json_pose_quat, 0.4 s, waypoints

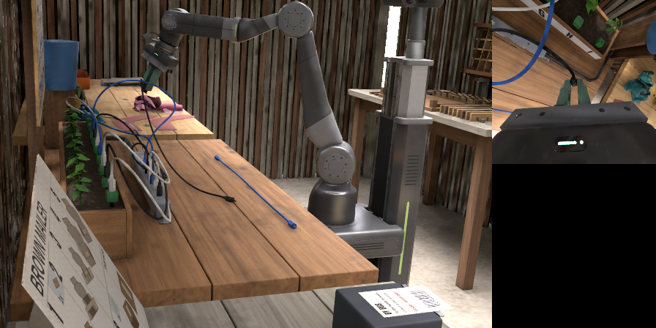R 580 -320 1039, 38 -19 -90, 54 -75 39, 12. Base. Camera 844 1543 1275, -30 -92 -25, -95 30 5
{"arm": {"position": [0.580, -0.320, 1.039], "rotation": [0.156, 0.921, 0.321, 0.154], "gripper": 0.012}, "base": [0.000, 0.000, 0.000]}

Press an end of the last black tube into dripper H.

{"arm": {"position": [0.691, -0.309, 1.031], "rotation": [-0.017, 0.905, 0.287, 0.314], "gripper": 0.001}, "base": [0.000, 0.000, 0.001]}
